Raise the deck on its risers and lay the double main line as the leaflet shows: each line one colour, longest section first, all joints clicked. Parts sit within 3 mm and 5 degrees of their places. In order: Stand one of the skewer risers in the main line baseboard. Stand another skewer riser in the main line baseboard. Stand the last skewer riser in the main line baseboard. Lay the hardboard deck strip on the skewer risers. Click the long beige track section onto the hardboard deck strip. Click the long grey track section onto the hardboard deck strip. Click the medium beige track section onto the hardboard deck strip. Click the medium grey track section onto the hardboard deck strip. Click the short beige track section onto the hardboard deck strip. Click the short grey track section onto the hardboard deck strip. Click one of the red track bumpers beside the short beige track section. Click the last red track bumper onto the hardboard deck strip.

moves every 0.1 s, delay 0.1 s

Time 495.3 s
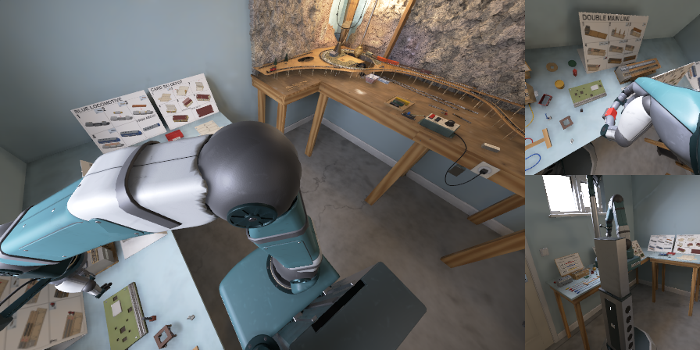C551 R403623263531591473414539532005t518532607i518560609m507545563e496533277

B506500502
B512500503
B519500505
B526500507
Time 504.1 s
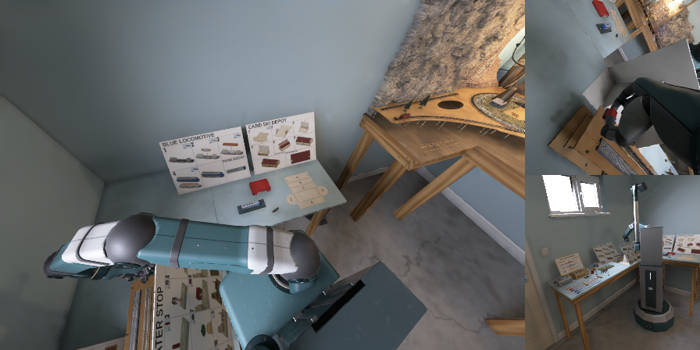C551 R391685281506597476595502531005t517532607i518560608m507545563e439587280

R503515500501501499500
R503517500
R501515500500500500500
R501510500
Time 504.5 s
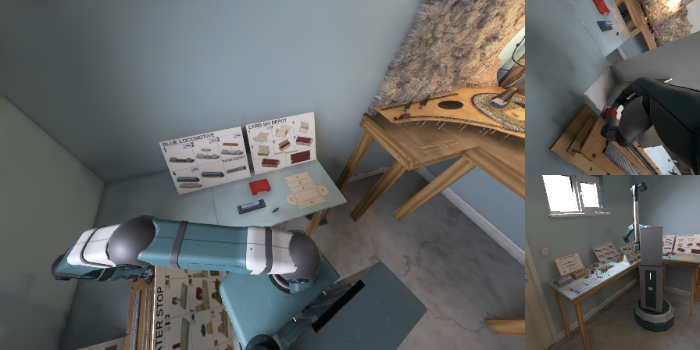C551 R392691281506597476595501530005t517532607i518560608m507545563e438590280

R500505500
hold
hold
R500502500
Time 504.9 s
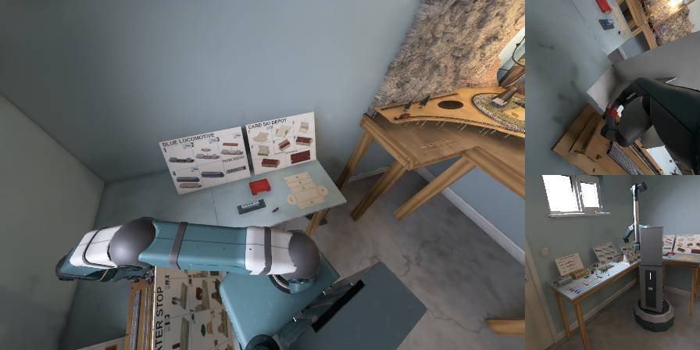C551 R392693281506597476595502531006t517532607i518560608m507545563e437592280

hold
hold
hold
R500502499500500499500
R500502498500500498500
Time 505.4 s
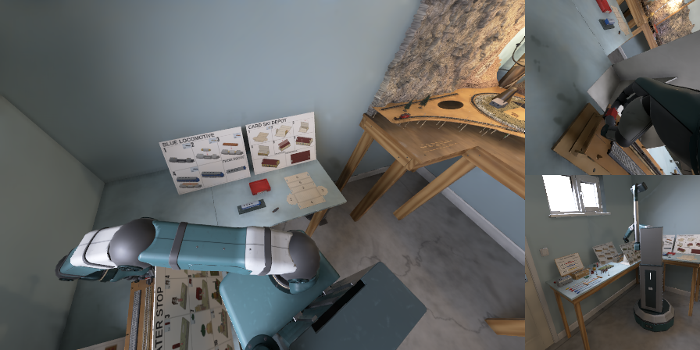C551 R392693280506597476595502531006t517532607i518560608m507545563e437592280

R501501497
R501501497501500500500
R501501498
R502501498
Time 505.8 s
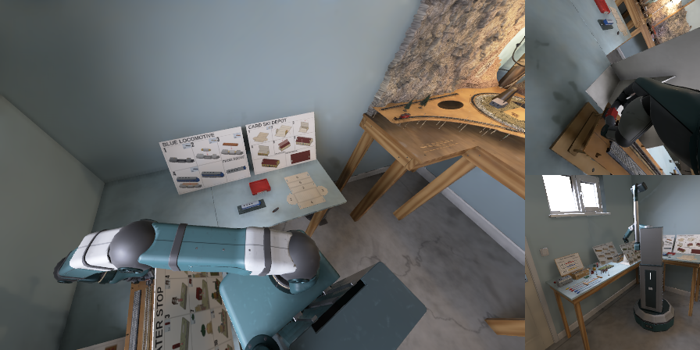C551 R392693279507597477595500531006t517532606i518560608m507545563e437593279

R502501498
R501501497
R501501497501500500500
R501501498
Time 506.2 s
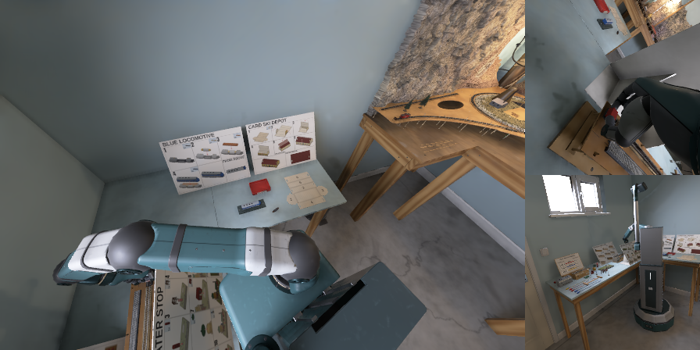C551 R392693278507597478595500531006t517532606i518560608m507545563e437592278

R501501499
hold
hold
R501501499t500506497i502490495
R501501498t500509496i502488494
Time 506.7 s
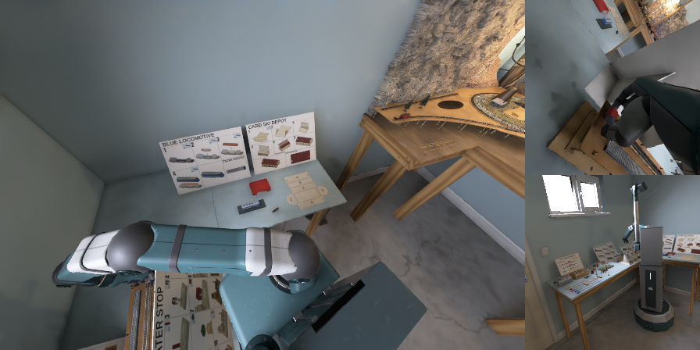C551 R393693278507597478595500531006t517532606i518560608m507545563e437592278

R501501497t500509495
R501501496
R502502496500499500500
hold
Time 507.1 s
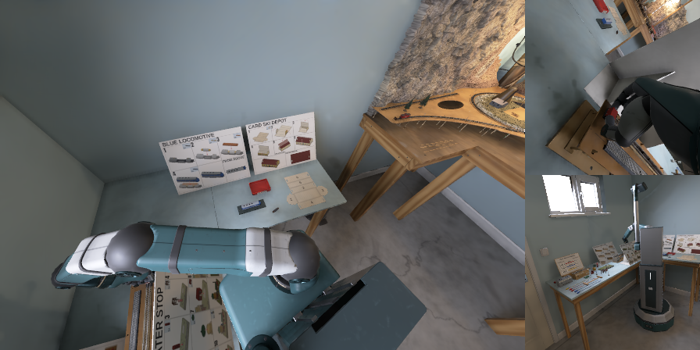C551 R393693277507597478595500531005t518532606i518560608m507545563e437591277

hold
R501501498t500507497i502491496
R501501499t500502499i501497499
Rt500499500i500501500
Rt500496501i499503500
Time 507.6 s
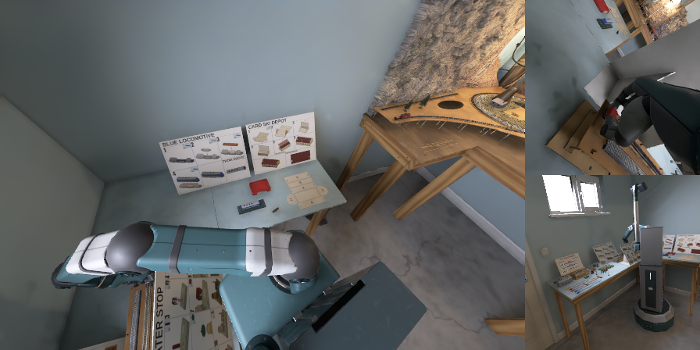C551 R393693277507597478595500532006t518532606i519560608m507545563e437591277

Rt499496500i499504500
R500501500t499497500
R500500501500501500500t500500499
hold
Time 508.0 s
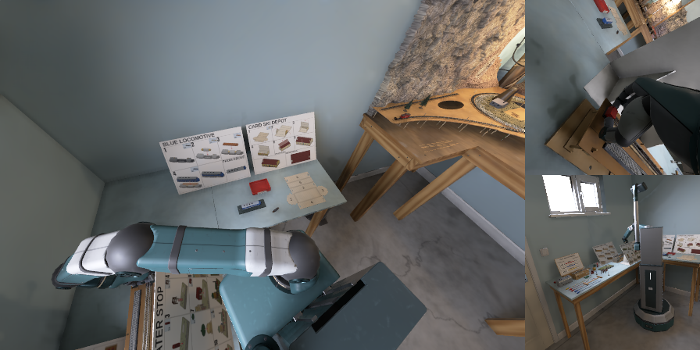C551 R393693277507597478595500531011t518528606i518564608m507545563e437592277

Ri500502500
R501499500500500500500
R501496500
R500492500m500499502
R500488500m500499503
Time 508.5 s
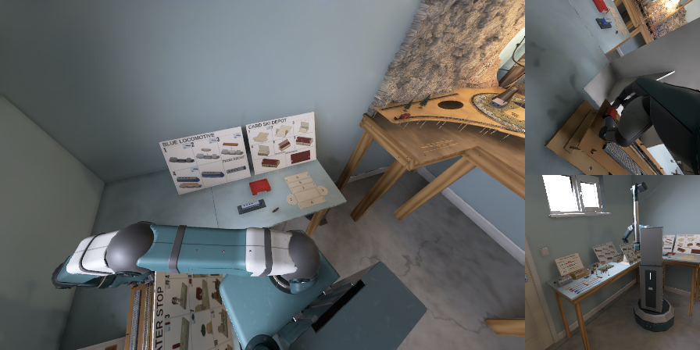C551 R393693277507597478595500531011t518529606i518565608m507545563e437591277

R499485501m500499504
R495487506497498502500m500500506
R490491512494496503500m500500506
R485494520492495505500m500500505
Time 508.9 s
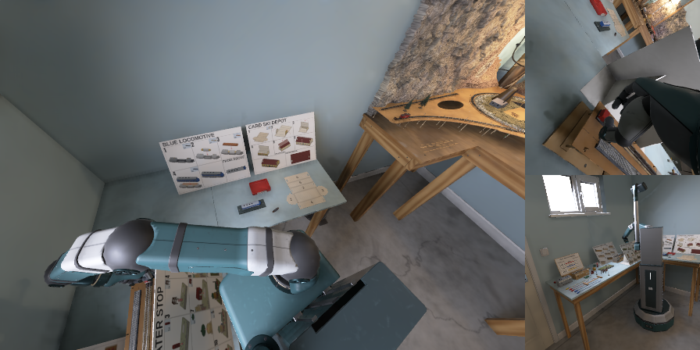C551 R392687278506597477595502532011t518529606i518566608m507543568e438588278

R482497526491493507500m500500504
R481498530489491510500
R482498534489489511500
R485498536490488511500
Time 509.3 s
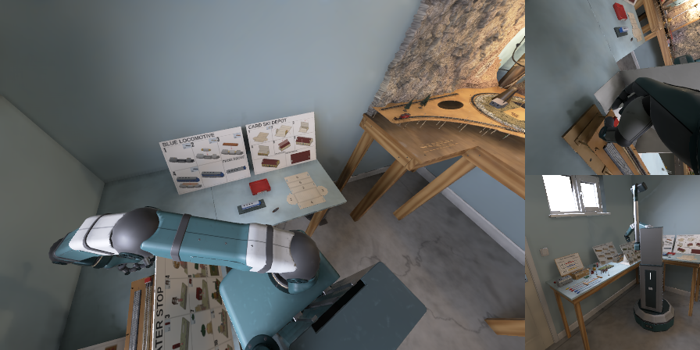C551 R385686288500593464590516540011t518529606i518566608m507543574e439588285

R488499537491488511500
R491499537492487512500
R494499537493487512500
R497499537494486512500
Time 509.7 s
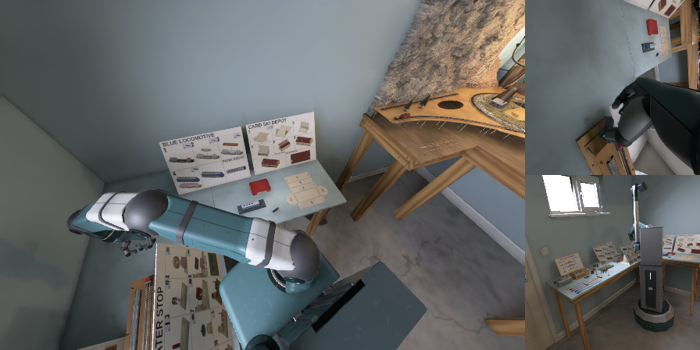C551 R379685303493586450577537552011t518529606i518566608m507543574e441586295

R499499537495486512500
R502500537496486512500
R505500536498485512500
R508499535499485512500
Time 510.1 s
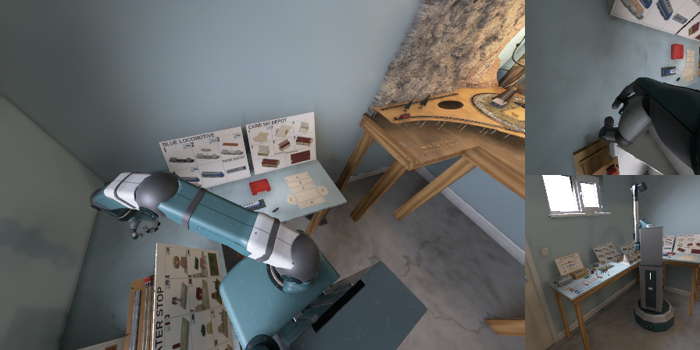C551 R379684321489580441554554564011t518529606i518566608m507543574e446581307

R510499534500484512500
R513500534501484511500
R515500533502484510500
R518499531503484510500
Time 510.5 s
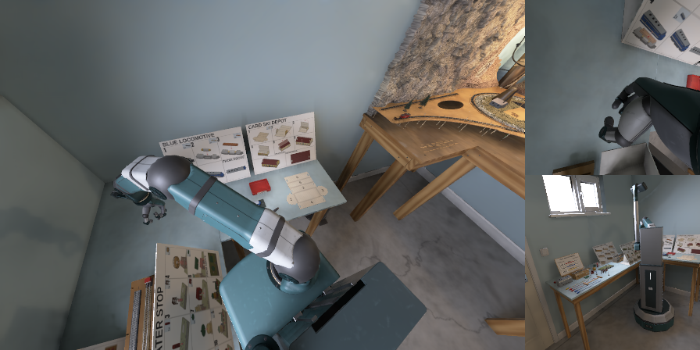C551 R383684334490578439531561573011t518529606i518566608m507543574e450577312

R521499529504484509500
R523499527505484509500
R525499526506484508500
R527499524507484507500
